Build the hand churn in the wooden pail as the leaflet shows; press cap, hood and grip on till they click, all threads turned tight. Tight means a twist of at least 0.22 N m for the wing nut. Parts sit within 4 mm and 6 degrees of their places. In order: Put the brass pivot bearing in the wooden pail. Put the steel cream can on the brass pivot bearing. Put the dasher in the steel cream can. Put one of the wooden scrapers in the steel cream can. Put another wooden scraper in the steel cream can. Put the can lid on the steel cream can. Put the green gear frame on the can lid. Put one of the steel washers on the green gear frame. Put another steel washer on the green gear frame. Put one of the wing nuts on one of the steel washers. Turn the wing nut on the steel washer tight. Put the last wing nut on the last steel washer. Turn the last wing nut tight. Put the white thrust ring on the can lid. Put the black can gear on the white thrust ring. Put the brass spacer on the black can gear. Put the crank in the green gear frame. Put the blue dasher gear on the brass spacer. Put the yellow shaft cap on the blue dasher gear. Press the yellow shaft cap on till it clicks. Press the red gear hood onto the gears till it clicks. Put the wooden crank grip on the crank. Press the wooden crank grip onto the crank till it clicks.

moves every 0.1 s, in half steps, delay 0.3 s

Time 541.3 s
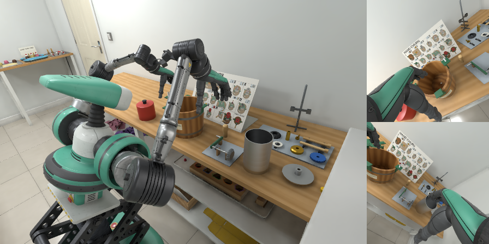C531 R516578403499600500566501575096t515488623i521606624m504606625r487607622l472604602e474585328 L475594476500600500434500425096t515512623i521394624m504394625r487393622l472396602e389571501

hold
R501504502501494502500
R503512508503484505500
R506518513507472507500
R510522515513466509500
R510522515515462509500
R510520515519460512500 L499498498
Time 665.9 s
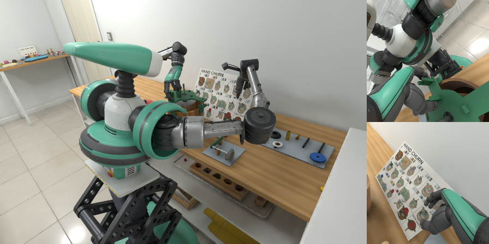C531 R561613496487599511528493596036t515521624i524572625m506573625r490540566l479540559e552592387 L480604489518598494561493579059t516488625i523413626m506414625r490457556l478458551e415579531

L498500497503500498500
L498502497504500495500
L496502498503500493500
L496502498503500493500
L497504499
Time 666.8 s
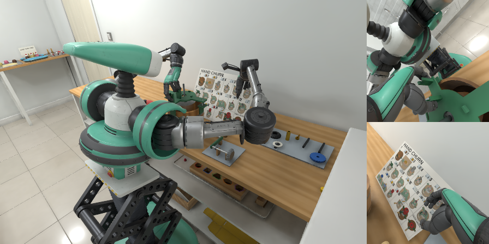C531 R560613497487599511528493596036t515521624i524572625m506573625r490540566l479540559e552592387 L480605489521598496561490579059t516488625i523413626m506414625r490457556l478458551e413580532

L497514499e494502502
L499514498e498504501
Le498502501
L500500500
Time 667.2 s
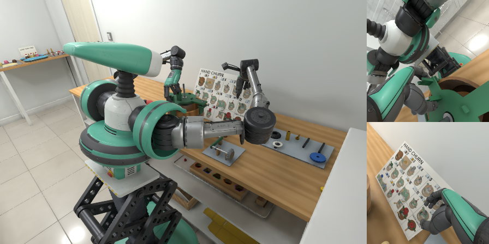C531 R560613497487599511528493596036t515521624i524572625m506573625r490540566l479540559e552592387 L480609489522597496561489579059t516488625i523413626m506414625r490457556l478458551e412581532

hold
hold
Ri500501500
Rt500497501i499505501m500496498
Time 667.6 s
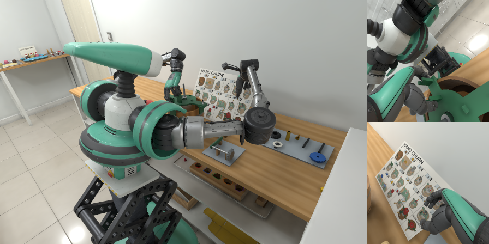C531 R560613497487599511528493596036t515521624i524572625m506573625r490540566l479540559e552592387 L480611489522597496561489579059t516488625i523413626m506414625r490457556l478458551e412582533

Rt500487502i497516502m499483487
Rt500475501i495526501m499475471
Rt500472498i494527497m501477457
Rt501480497i494517496
Ri498507498m500497480
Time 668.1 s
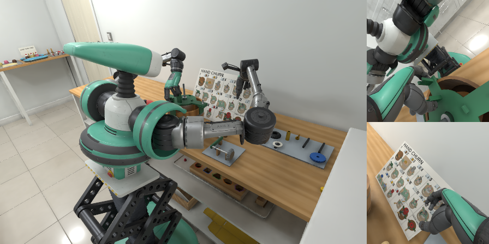C531 R560613497487599511528493596044t515513626i522583627m505560617r490540566l479540559e552592387 L480611489522597496561489579059t516488625i523413626m506414625r490457556l478458551e412582533

Ri498504499m500500492
hold
L499500498500500500500t499474495i500513499m500514497
Lt500491499i500504500m500505499
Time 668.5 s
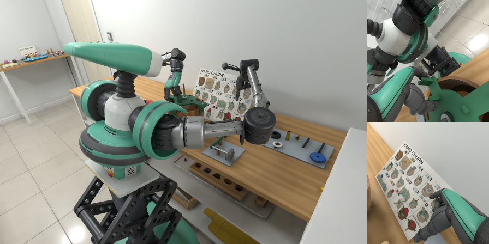C531 R560613497487599511528493596071t515489623i516605624m506543576r490540566l479540559e552592387 L480611489522597496561489579059t516488625i523413626m506414625r490457556l478458551e412582533

Lt500501500i500499500m500499500
Lt500501500i500498500
Lt500501500i500498500m500498500
Lt500501500i500498500m500498500
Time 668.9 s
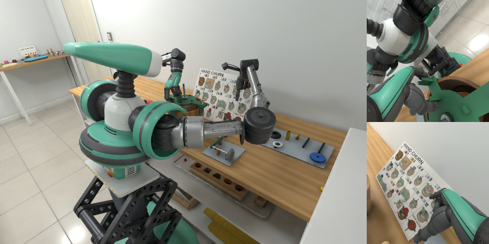C531 R560613496487599511528493596071t516488623i515604624m506543574r490540566l479540559e552592387 L480611489522597496561490579061t515490624i524413626m506414625r490457556l478458551e412582533

Lt500505500i500495500m500494500r500501501l500501501
Lt500510500i500492500m500493500r500503503l500500503
Lt500507500i500495500m500496500r500502506l500501504
Li500499500m500501500l501502506
R499500498t500507501i500497501 L500496500i500503500m500502500r500500503l501502504
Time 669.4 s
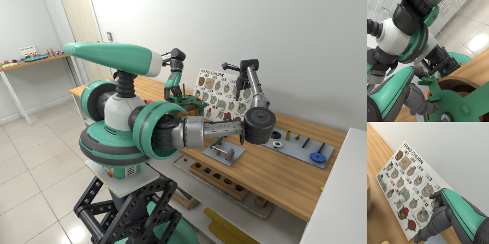C531 R560613496487599511528493596071t516488623i515604624m506543574r490540566l479540559e552592387 L480611489522597496561489579068t516493624i524409626m506410625r490457556l478458551e412582533

R503504493t500512501i500492501 L500476500t500499500i500503500m500501500r500500502l501500502
R507510489499498498500t500514500i500488501 L500452500r500500502l500500502
R512518481499494498500t500512496i500490500 L499430498500496500500r500500502e507470493
R515524474499490498500t499511489i500495498 L499420503498492501500r500500502e502462492
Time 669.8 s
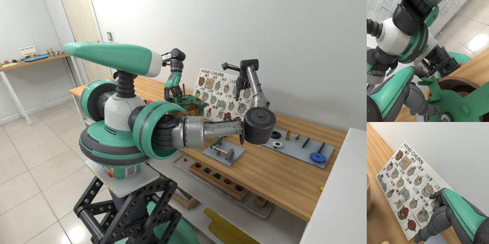C531 R560613496487599511528493596069t516490624i515603625m506543574r490540566l479540559e552592387 L480611489522597496561489579078t516500625i524406626m506408625r490460562l478460557e412582533

R519530467498488497500t500512484i500493490e498504471 L499426522497486502500r500500502l501501501
R521534463498484497500t500509487i500489483 L499442548494478502500
R524538459497480495500t501511492i501490484 L498470584491466501500
R525544458495478496500t501510497i501491491 L499496612487458501500
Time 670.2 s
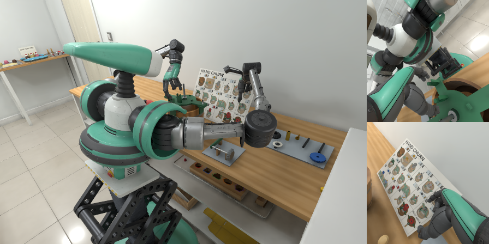C531 R563617493488599510524493597044t516508620i515590626m506543574r490540566l479540559e552594384 L480599489522597496559490580076t516499624i524407626m506408625r490460565l478460559e413577531

R528544459496476493500t501506499i502490498 L498516629485450502500
R528546459496474493500i500495500 L498526629484446501500e454522510
R528546459496474493500t500499500i501495500 L495532624485442498500
R529548460496474493500i500497500 L495536619485442495500
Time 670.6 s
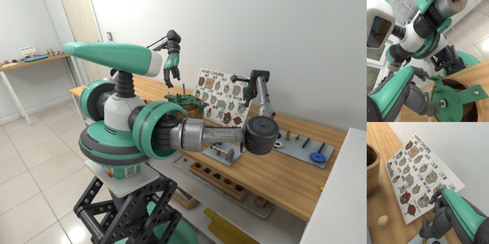C531 R567624485490599506512495599024t516521607i516576608m506543574r490540566l479540559e551596378 L480591504522597495540496591076t516499624i524407626m506408625r490460566l479461560e408576532

R529550463497474492500t500501500 L493540620487442494500
R529552467498476494500t500504500 L495542624487442494500
R527554471498478494500t500506498i501493497m500500499r500500499 L495542624489446493500e478518502
R523556473498478494500t500501500i500499500m501500500r500500501 L493542620489450490500e485516502
